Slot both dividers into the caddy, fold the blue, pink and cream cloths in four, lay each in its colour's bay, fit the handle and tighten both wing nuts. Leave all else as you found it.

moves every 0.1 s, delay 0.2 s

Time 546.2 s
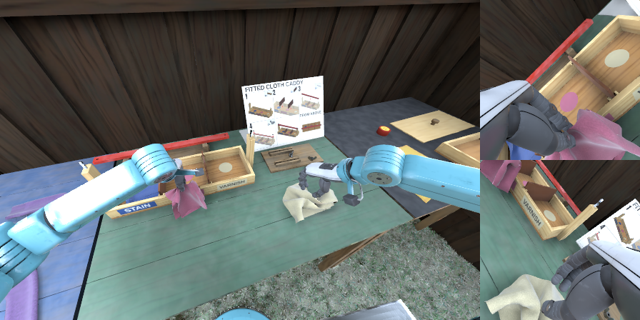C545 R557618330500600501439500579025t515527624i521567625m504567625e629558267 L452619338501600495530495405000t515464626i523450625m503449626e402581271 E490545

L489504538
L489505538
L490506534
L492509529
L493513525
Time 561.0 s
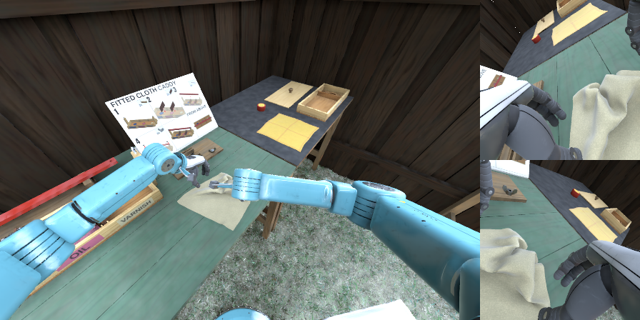C545 R506632338490599504535499594045t515517624i521577625m504577626e574586300 L465632353510599496466500406046t515483624i521423625m504423625e409585273 E490545

R495504491e494485509 L494504494
R490507485e490499502 L489508489
R486510480e486508498 L485510485
R483511476 L483511484500501500500
R484511477 L484512484
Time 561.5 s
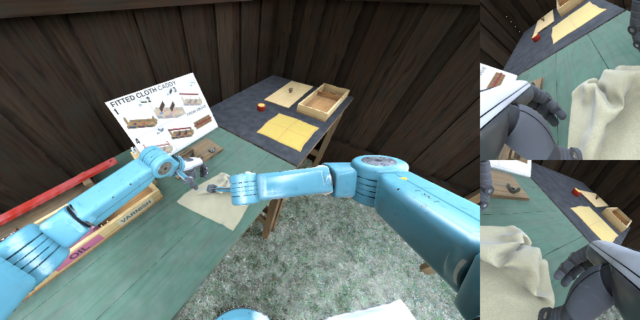C545 R504634335490599504535500594045t515517624i521577625m504577626e572576306 L462634351510599496466500406046t515483624i521423625m504423625e407586271 E490545

R488512482 L487512488
R493512490 L492512493
R497512496 L497511497
R499510499 L500511499
R500508500 L500508500
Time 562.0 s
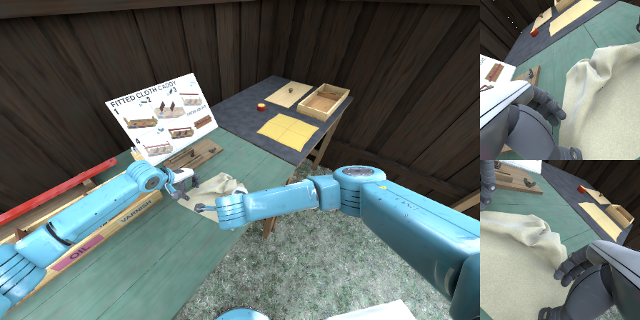C545 R497640325490599504535500594045t515517624i521577625m504577626e565582304 L455640344510599497465500406046t515483624i521423625m504423625e400588263 E490545

L500504500
R498503497 L498504497
R493503491499501500500m500501500 L494503493499501500500
R488502485499502500500 L489503489499502500500
R485502481499503500500e482506497 L486503486499503500500
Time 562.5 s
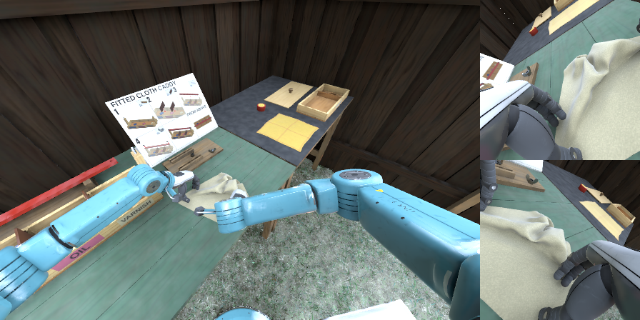C545 R496643325490599504535499594045t515517624i521577625m504577625e564583303 L454642344510599497465501406046t515483624i521423625m504423625e400589263 E490545

R484502480500503500500e480506496 L484503485499503500500m500501501
R484502479499503500500m500499501e480507494 L484503485499503500500
R483502479499503501500 L484503484498503500500
R483502479499503501500 L484503484498503500500
R483502479499503500500 L484504484499503500500e485492488
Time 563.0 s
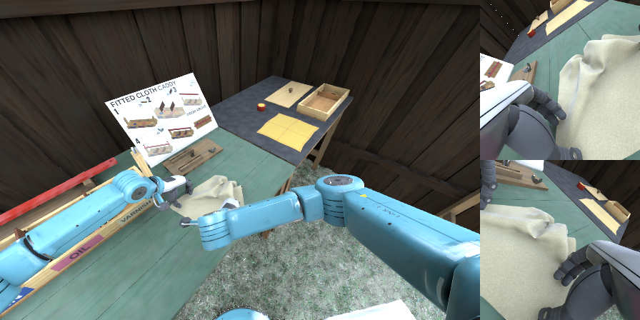C545 R489643316491599505539499592045t515517624i521577625m504578625e555586301 L448642338510599497461502408046t515483624i521423625m504422625e393588257 E490545

R483503479499503500500 L484504484499503500500
R483503480499503500500m500498501 L483503484498503501500
R483502479499504500500 L484503484498503500500m500502500
R483502479499504501500 L484504484498503500500
R483503479499503501500e479502490 L484503484499504500500
